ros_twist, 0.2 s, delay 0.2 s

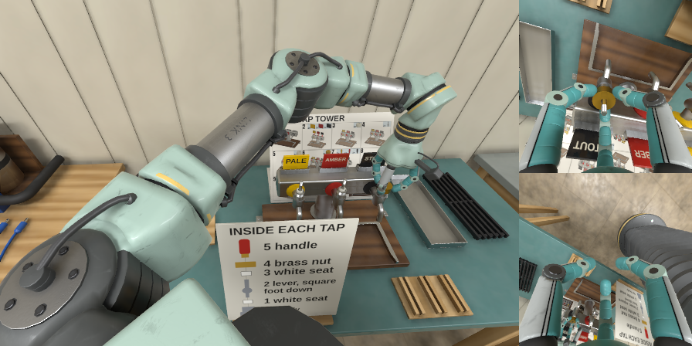R 396 -260 369, 0 0 -100, -79 62 0, 35, tips 0 -25 147, 22 13 147, -22 13 146. L 631 149 219, -1 0 -100, -100 -5 1, 30, tips 0 21 146, 21 -11 146, -20 -13 146. Base. Head 45 42. Camera 86 57 670, 52 53 -67, 71 -71 0

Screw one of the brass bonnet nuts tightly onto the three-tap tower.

right_twist: {linear: {x: 0.000, y: 0.000, z: 0.000}, angular: {x: 0.00, y: 0.00, z: 0.00}}
right_gripper: {position: 0.035}
right_thumb: {thumb_x: 0.000, thumb_y: 0.000, thumb_z: 0.000}
right_index: {index_x: 0.000, index_y: 0.000, index_z: 0.000}
right_middle: {middle_x: 0.000, middle_y: 0.000, middle_z: 0.000}
left_twist: {linear: {x: 0.000, y: 0.000, z: 0.000}, angular: {x: 0.00, y: 0.00, z: 0.89}}
left_gripper: {position: 0.031}
left_thumb: {thumb_x: 0.000, thumb_y: 0.021, thumb_z: 0.005}
left_index: {index_x: 0.040, index_y: -0.010, index_z: 0.010}
left_middle: {middle_x: -0.031, middle_y: -0.010, middle_z: 0.010}
cmd_vel: {linear: {x: 0.000, y: 0.000}, angular: {z: 0.00}}
head: {pan: 0.00, tilt: 0.00}
